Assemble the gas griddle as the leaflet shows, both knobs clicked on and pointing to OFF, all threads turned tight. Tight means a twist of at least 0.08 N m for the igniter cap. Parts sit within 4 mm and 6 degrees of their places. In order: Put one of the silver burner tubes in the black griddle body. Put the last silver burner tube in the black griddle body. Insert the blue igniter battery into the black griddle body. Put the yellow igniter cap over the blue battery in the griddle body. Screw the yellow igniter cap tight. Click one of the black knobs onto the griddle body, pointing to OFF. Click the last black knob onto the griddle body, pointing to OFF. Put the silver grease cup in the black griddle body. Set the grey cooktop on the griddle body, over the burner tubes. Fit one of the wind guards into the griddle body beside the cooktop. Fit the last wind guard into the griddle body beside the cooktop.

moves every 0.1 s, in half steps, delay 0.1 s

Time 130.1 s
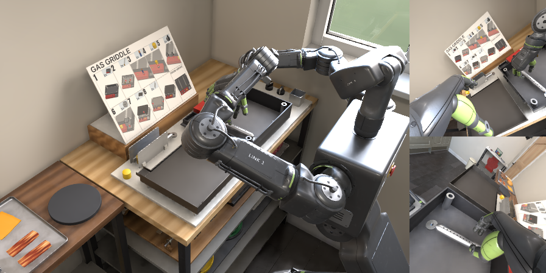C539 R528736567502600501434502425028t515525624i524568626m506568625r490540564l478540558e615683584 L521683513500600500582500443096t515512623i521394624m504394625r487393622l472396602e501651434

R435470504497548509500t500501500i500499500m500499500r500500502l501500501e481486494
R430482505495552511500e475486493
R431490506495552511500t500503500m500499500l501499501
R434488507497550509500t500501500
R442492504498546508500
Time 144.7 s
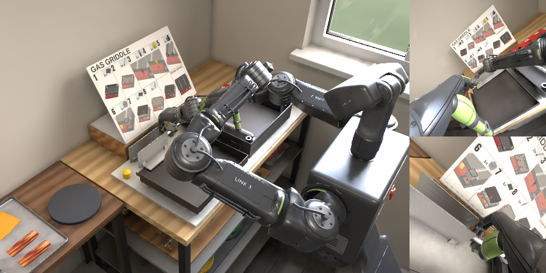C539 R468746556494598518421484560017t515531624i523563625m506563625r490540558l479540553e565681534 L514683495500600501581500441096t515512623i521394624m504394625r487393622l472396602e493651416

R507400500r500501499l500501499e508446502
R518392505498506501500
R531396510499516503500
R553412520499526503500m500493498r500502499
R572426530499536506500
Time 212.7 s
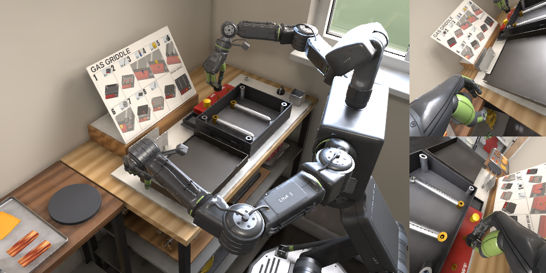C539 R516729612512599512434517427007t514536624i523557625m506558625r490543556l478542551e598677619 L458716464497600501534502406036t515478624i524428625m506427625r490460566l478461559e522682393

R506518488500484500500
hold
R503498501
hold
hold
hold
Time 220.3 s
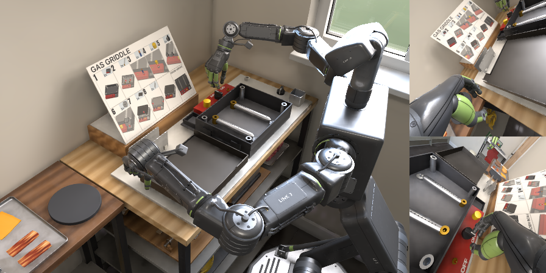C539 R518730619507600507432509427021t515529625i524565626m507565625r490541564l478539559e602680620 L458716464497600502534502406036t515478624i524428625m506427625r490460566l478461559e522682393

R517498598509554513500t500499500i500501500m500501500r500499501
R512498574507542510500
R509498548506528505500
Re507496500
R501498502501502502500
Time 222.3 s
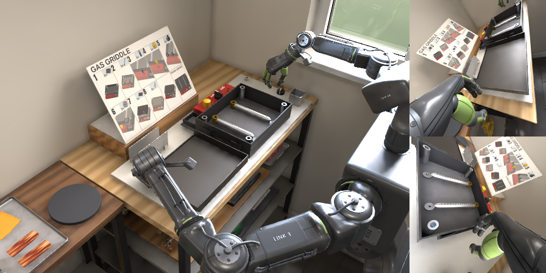C539 R576729614503599513401505489024t515527625i524566626m507566625r490540566l478539560e659680572 L468715458498600503508503400036t515478624i524428625m506427625r490460566l478461559e512682374

hold
hold
hold
hold
hold
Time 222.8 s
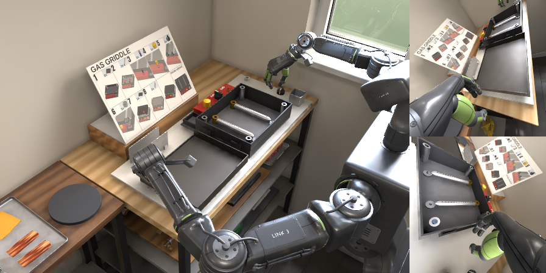C539 R577730615504599512401505489024t515527625i524566626m507566625r490540566l478539560e660680571 L468716460498600502508502400036t515478624i524428625m506427625r490460566l478461559e512682373

hold
hold
R500500500
R503498501 L502498499
R509502513503510501500
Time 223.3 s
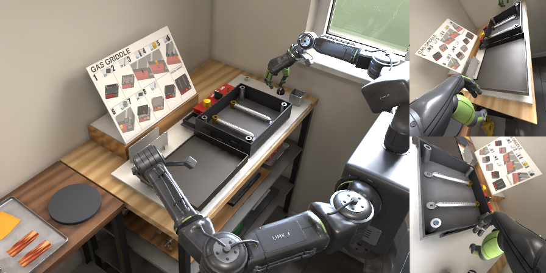C539 R577729615504599512401505489024t515527625i524566626m507566625r490540566l478539560e660680571 L469716459498600502508502400036t515478624i524428625m506427625r490460566l478461559e512682373

R518510534508522502500
R527520557513536501500
R535526575516548501500
R537530584516552501500
R537530584516550501500
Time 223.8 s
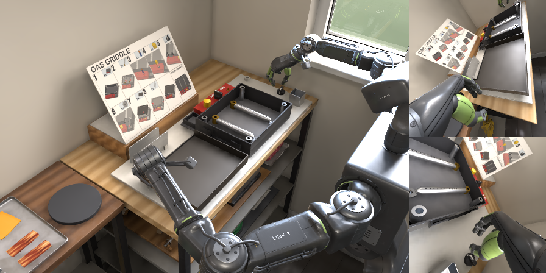C539 R582734627507598519401504516024t515527625i524566626m507566625r490540566l478539560e662681571 L469715459498600502508502400036t515478624i524428625m506427625r490460566l478461559e512682373

R528530565513540501500
R520532540510526500500e488504501
R511522519507514500500e491502501
R503506505e493498500
hold
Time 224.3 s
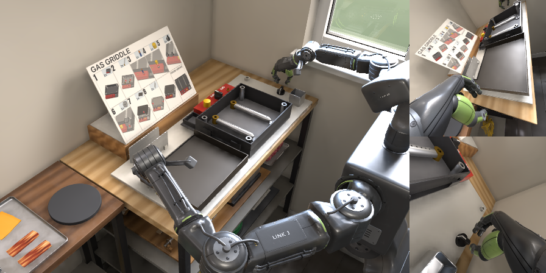C539 R589742643514596526411501546024t515527625i524566626m507566625r490540566l478539560e660683571 L469715459498600502508502400036t515478624i524428625m506427625r490460566l478461559e512682373

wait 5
R501496497
hold
hold
R499516496
R500536493
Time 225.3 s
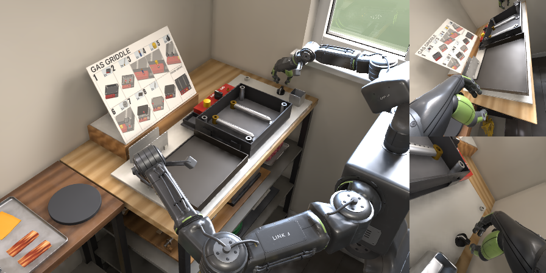C539 R589742643514596526411501546024t515527625i524566626m507566625r490540566l478539560e660682571 L469715459498600502508502400036t515478624i524428625m506427625r490460566l478461559e512682373

R501542494499500498500
R501530497
R502516499
hold
hold
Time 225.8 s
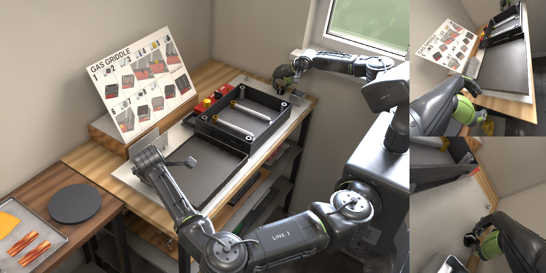C539 R589751642515596525411501546024t515527625i524566626m507566625r490540566l478539560e659686571 L469716459498600502508502400036t515478624i524428625m506427625r490460566l478461559e512682373

Rt500506500i500494500m500495500
hold
Rt500506500i500494500m500495500
Rt500505500i500494500m500495500
Rt500501500i500499500m500495500
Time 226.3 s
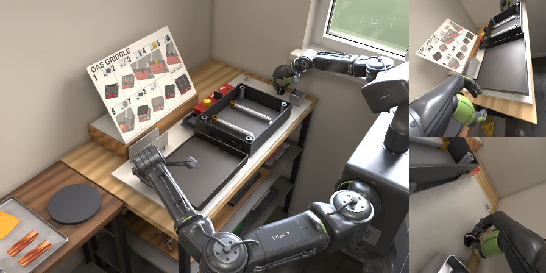C539 R589751642515596526411501546013t515532625i524561626m507561625r490540566l478539560e659686571 L469715459498600502508502400036t515478624i524428625m506427625r490460566l478461559e512682373

Rm500494500
Rt501504499i499496499m500499500
Rt501513497i499492498m499497498r500500499l501500499
Rt502520493i498489496m499494496r500500497l501500497
Rt502524491i497486495m499491495
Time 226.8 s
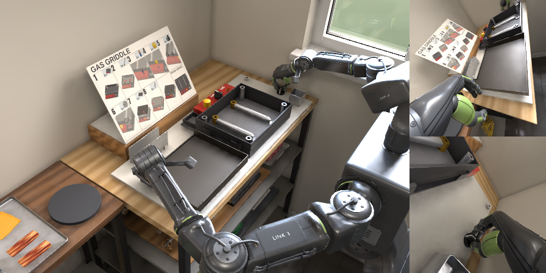C539 R589751642515596526411501546010t515534625i524559626m507557626r490540566l479539559e659686571 L469715459498600502508502400036t515478624i524428625m506427625r490460566l478461559e512682373

Rm499490495r500500497l501500497
Rt503521492m499489495r500500497
Rr500500497l500500498
Rr500500497l500500498
hold
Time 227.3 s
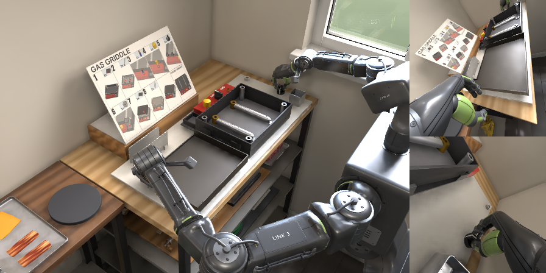C539 R589751642515596526411501546007t514536624i524557626m506558625r490540561l479539555e659685571 L469715459498600502508502400036t515478624i524428625m506427625r490460566l478461559e512682373

R503496498r500501497l500501498
R501478494
R494454492
R482432481r499501499l500501499
R474422469
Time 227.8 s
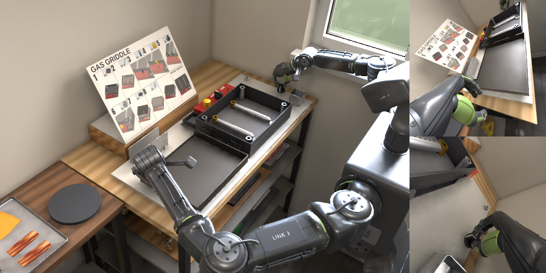C539 R589746641515596525411501546007t514536624i524557626m506558625r491541557l479540552e660684571 L469715459498600502508502400036t515478624i524428625m506427625r490460566l478461559e512682373

R467416462
R465418463r500501499l500501499e487468499
R470430467e487470499
R480448475
R488470486
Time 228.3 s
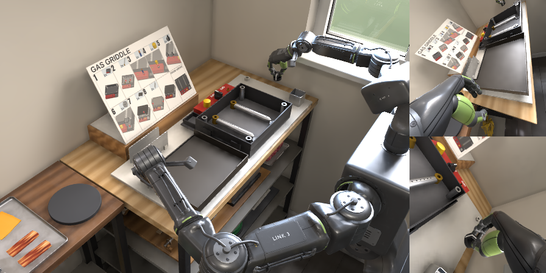C539 R580726633515596526411501546007t514536624i524557626m506558625r490542556l478542551e659676571 L469715459498600502508502400036t515478624i524428625m506427625r490460566l478461559e512682373

hold
hold
hold
hold
B503498505
B511494518
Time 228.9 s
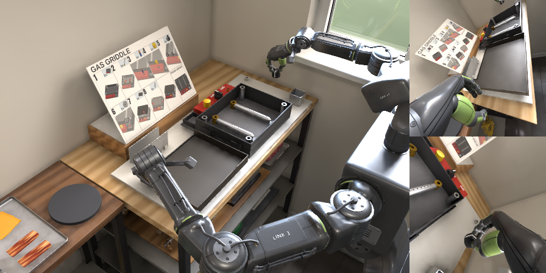C539 R578722631515596525411501546007t514536624i524557626m506558625r490542556l478542551e658675571 L469715459498600502508502400036t515478624i524428625m506427625r490460566l478461559e512682373

R500500500 B523489535
B534484550
B540481558
B540481559
B535483553
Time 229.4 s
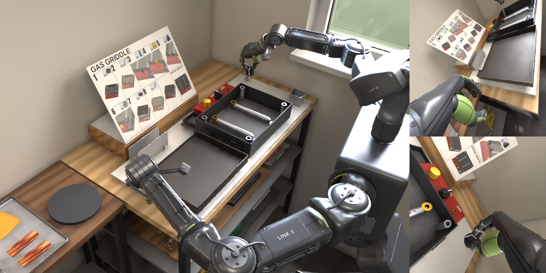C539 R544722635511596527406501533007t514536624i524557626m506558625r490542556l478542551e632675587 L461715449497600502522502403036t515478624i524428625m506427625r490460566l478461559e515682371

B526487540
B515493524
hold
hold
hold
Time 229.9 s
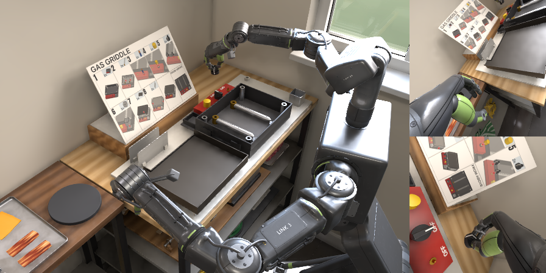C539 R513723636508596528402502521007t514536624i524557626m506558625r490542556l478542551e608675599 L454716440497600501535502406036t515478624i524428625m506427625r490460566l478461559e520682368

hold
hold
hold
hold
hold
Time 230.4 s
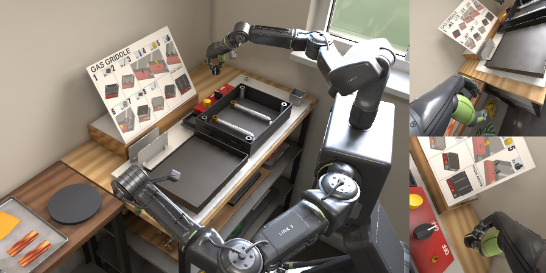C539 R514723636508596528402502521007t514536624i524557626m506558625r490542556l478542551e607675598 L454716440497600501534502406036t515478624i524428625m506427625r490460566l478461559e519682369

hold
hold
R503500498501514502500
R507502495501528502500
R510504490501542502500
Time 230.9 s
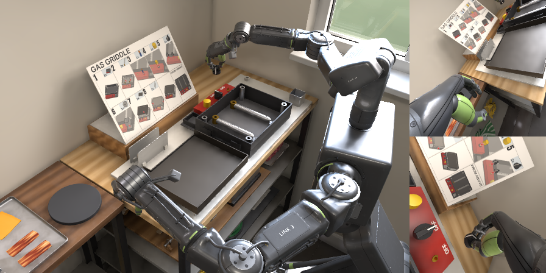C539 R515723636508596528403501525007t514536624i524557626m506558625r490542556l478542551e608675599 L454715440497600501534502406036t515478624i524428625m506427625r490460566l478461559e519682369

R512504489502552503500m500489494r500501500
R515504490502556503500
R515504490502560503500
R515506490502560503500e464490491
R515506490502560503500
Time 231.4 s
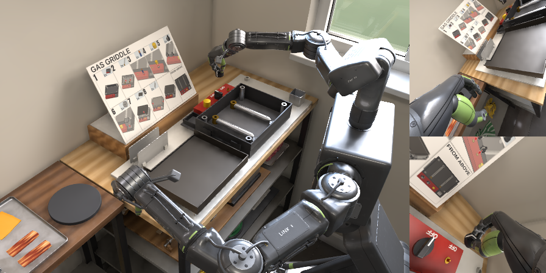C539 R518724633518595524426498567006t514536624i524557626m507557625r490543556l478542551e604674598 L454715440497600501534502406036t515478624i524428625m506427625r490460566l478461559e519682369

R513504491502558503500
R515506490502558503500
R516506491502560503500
R516506491502560503500
R515506490502558503500e452502480
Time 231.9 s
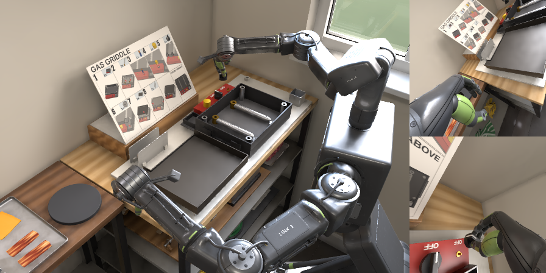C539 R522726631526596513474494596006t514536624i524557626m507557625r490543556l478542551e593674595 L454716440497600501534502406036t515478624i524428625m506427625r490460566l478461559e519682369

R515506490503558505500e454500479
R518506490502558503500
R518506490502558503500
R516504491502558503500
R516506491501556504500
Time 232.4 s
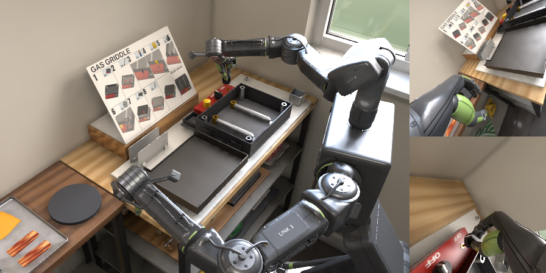C539 R526729628526597501529491595006t514536624i524557626m507557625r490543556l478542551e582675590 L454716440497600501534502406036t515478624i524428625m506427625r490460566l478461559e519682369

R513516494499542503500
R509522496501526502500
R505514497501512502500
R503504498500504500500
hold
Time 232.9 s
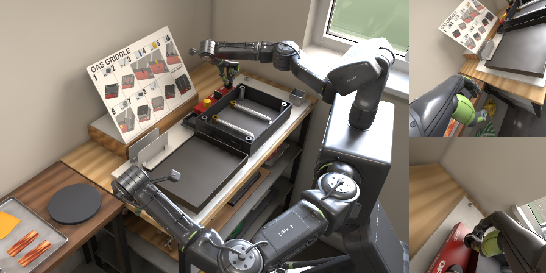C539 R528733626523597494560491580006t514536624i524557626m507557625r490543556l478542551e575679586 L454716440497600501534502406036t515478624i524428625m506427625r490460566l478461559e519682369

hold
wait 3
R504498502
hold
hold
hold
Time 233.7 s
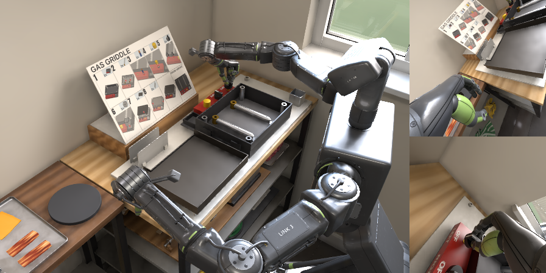C539 R528733626523597494560491580006t514536624i524557626m507557625r490543556l478542551e575680586 L454716440497600501534502406036t515478624i524428625m506427625r490460566l478461559e519682369

R504498499501500502500
R504498499505500504500
R504498499506498505500
hold
R504504499501500502500
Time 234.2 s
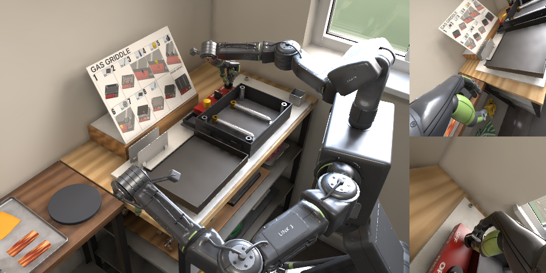C539 R528733626521598497559490580006t514536624i524557626m507557625r490543556l478542551e577679587 L454716440497600501534502406036t515478624i524428625m506427625r490460566l478461559e519682369

R502512499
R502514499
R502512499
hold
hold
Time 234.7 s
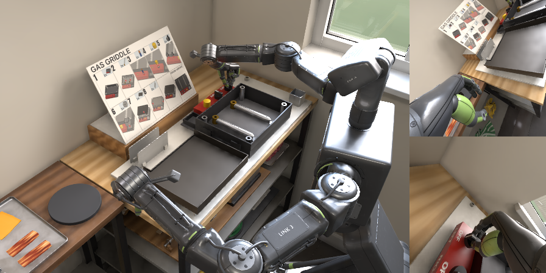C539 R528736626520598497560490580006t514535624i524556626m507557625r490543556l478542551e577681587 L454716440497600501534502406036t515478624i524428625m506427625r490460566l478461559e519682369

hold
R503498501501502502500
R503500501502504499500t504521492
R503500501502506499500
R503498501502506499500
R503498501502504499500
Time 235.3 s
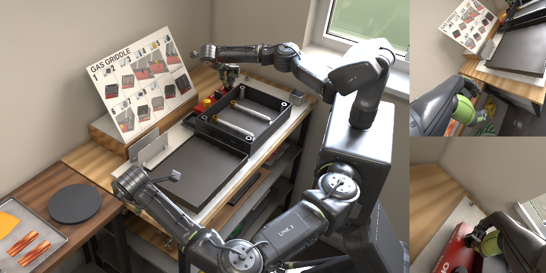C539 R528736626521598497562489578006t514535625i523556626m507557625r490543556l478542551e576681587 L454716440497600501534502406036t515478624i524428625m506427625r490460566l478461559e519682369

R503498501502504499500
R503500501502504499500
R502502499502504499500 L503498501
R503510501
R503522501
